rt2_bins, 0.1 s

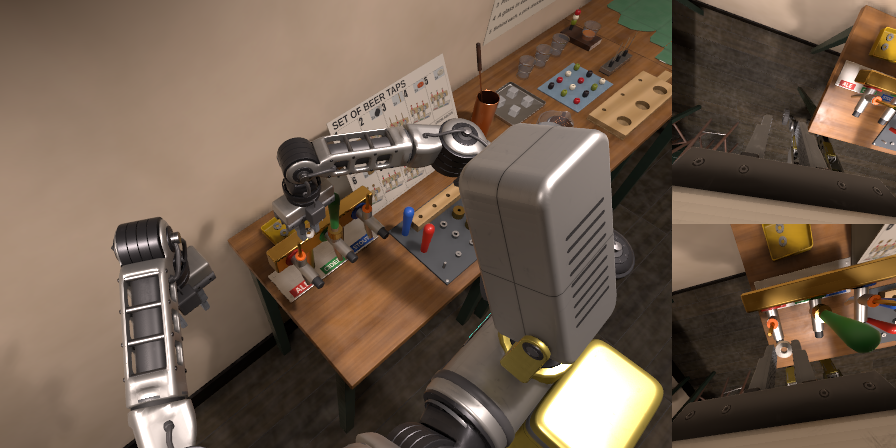R 489 39 271, 0 0 -100, -7 -100 0, 22. L 460 315 353, 0 0 -100, 0 -100 0, 34. Base. Camera 60 348 1052, 42 -38 -82, -70 -72 -3

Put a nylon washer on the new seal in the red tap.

0 130 131 121 128 128 128 255 128 128 128 128 128 128 177 128 128 128
